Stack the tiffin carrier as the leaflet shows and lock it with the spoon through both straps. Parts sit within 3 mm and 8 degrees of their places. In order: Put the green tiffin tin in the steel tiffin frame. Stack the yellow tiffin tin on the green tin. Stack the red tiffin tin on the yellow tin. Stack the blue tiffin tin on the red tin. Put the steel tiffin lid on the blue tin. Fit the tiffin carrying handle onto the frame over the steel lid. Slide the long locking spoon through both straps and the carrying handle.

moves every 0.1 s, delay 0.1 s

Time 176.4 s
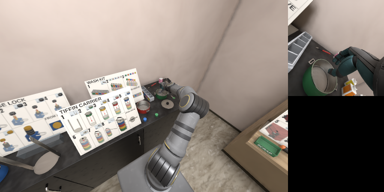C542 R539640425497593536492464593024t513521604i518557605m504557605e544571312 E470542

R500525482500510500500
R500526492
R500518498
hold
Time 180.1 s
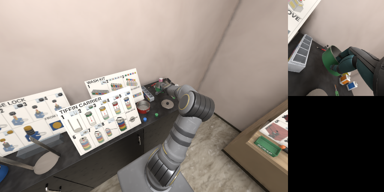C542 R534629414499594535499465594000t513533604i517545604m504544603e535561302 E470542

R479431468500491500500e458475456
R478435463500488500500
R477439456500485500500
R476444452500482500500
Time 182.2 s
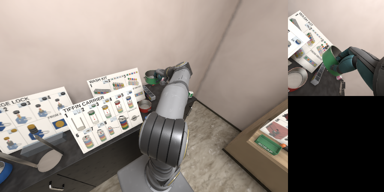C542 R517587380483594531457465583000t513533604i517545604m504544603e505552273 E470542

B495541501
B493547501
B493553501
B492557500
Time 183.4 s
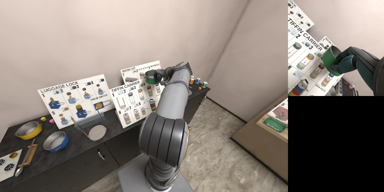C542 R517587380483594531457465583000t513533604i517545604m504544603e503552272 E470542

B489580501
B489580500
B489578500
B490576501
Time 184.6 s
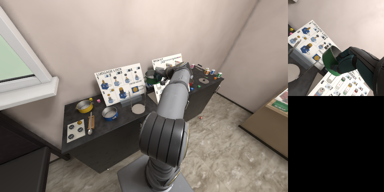C542 R517587380484594531457465583000t513533604i517545604m504544603e504552273 E470542

B495540500
B495534500
B496528500
B497521500
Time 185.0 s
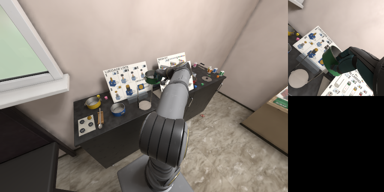C542 R517587380484594531457465583000t513533604i517545604m504544603e505552274 E470542

B498514500
B499508500
hold
hold
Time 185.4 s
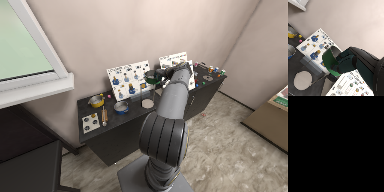C542 R517587381483594531457465583000t513533604i517545604m504544603e506552275 E470542

hold
hold
hold
R495504508
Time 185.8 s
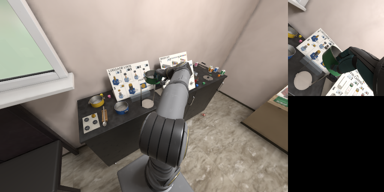C542 R517587380483594531457465583000t513533604i517545604m504544603e506552274 E470542

R491509515
R485515524
R484516527501501500500
R485515526
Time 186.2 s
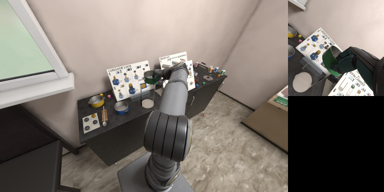C542 R514591386483594531457465583000t513533604i517545604m504544603e510552278 E470542

R488511520
R493507512
hold
hold
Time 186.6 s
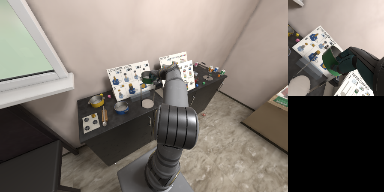C542 R510595392484593532458464583000t513533604i517545604m504544603e514552281 E470542

hold
R500507500500498501500
R501516500500496502500
R501525500
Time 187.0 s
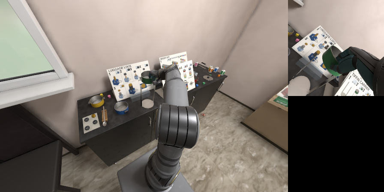C542 R510596392483593532457464583000t513533604i517545604m504544603e514552282 E470542

R501527501
R500524501
R500520500
R500516500
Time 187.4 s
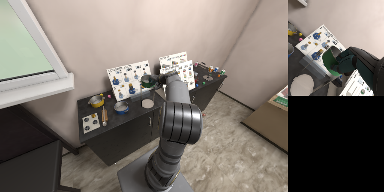C542 R510605392481593531456463582000t513533604i517545604m504544603e517552284 E470542

R500513500
R500508500
R500504501
hold
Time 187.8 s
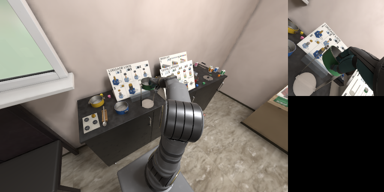C542 R510609392481593531456464582000t513533604i517545604m504544603e517552284 E470542

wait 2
R500499500
hold
R500507500
R500520501
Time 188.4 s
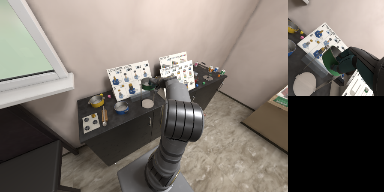C542 R510609392481593531456464582000t513533604i517545604m504544603e517552285 E470542

R500535501
R501544500
R501547500
R500548500500499500500
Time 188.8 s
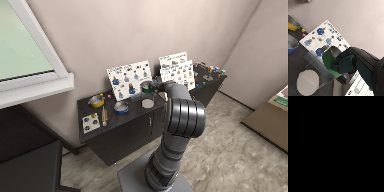C542 R510621392481593531456463582000t513533604i517545604m504544603e522554289 E470542

R500548501e527510522
R500549500
R501548500500500501500
R500549500
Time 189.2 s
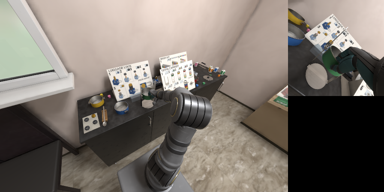C542 R510638392480593531455464582000t513533604i517545604m504544603e531558297 E470542

R500545500
R500539500
R500529500
R500520500
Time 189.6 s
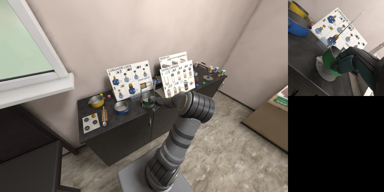C542 R510654392480593531455463582000t513533604i517545604m504544603e539564305 E470542

R500512500
hold
hold
hold
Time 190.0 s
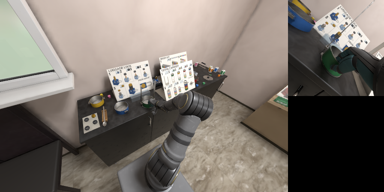C542 R510658392480593531455463582000t513533604i517545604m504544603e540565307 E470542

Rt500513495i500493497m500499499
R500499501t500504499i500498499m500499500
Rt500499500i500501500m500500499
Rt500498500i500501500m500500499
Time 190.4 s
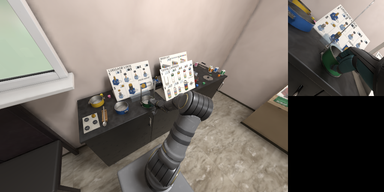C542 R510658392480593531455463582000t513533604i517546605m504545604e540565307 E470542

R499499500t500498500i500501500m500501500
Rt500498500i500502500m500502500
Rt500494500i500506500m500506501
Rt500490500i500509500m500510501
R500494500t499492500
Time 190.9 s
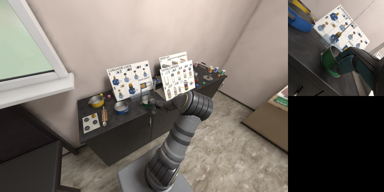C542 R510658392480593531455463582009t513528604i517551605m504549604e540565307 E470542

R500483500m499506501
R499470497499499499500m499503501
R498462491499497499500t500499500i501501501
R492456483497495498500
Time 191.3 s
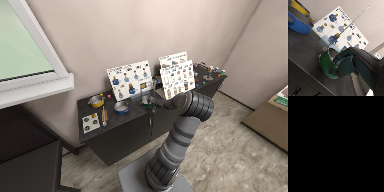C542 R510651391480593530455464581023t513522604i517557605m504557605e535561301 E470542

R484452474496492498500
R470452471494490496500
R458455473494489496500
R446461480494490496500
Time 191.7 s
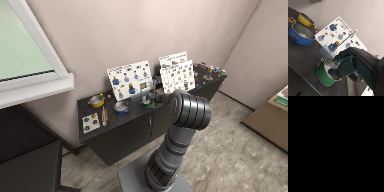C542 R504635383481595524446469578023t513521604i518557606m504557605e520553288 E470542

R438467488495492496500
R432474495496494497500
R430480500497495498500
R430486504498497499500
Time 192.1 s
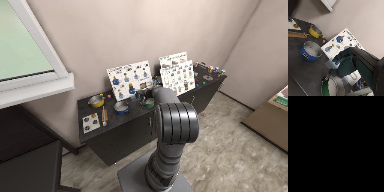C542 R482624379484597517437476574023t513521604i518557606m504557605e513552283 E470542

R432490507499498499500
R433493509
R433496511500501500500
R432500512500502500500
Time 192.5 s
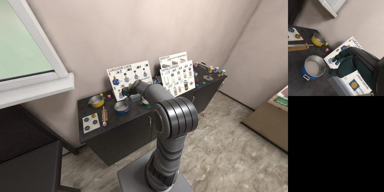C542 R459621381485598515435479573023t513521604i518557606m504557605e515554291 E470542

R431503513501503500500
R430507514501504501500
R430510515502506501500
R430514516503508502500
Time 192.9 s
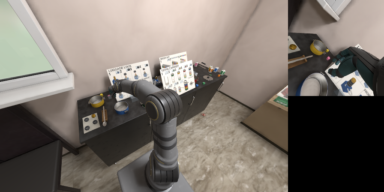C542 R434622386485598516437478575023t513521604i518557606m504557605e504559303 E470542

R431517516504509502500
R433523516505511502500
R436528515506513503500
R443536512507515503500
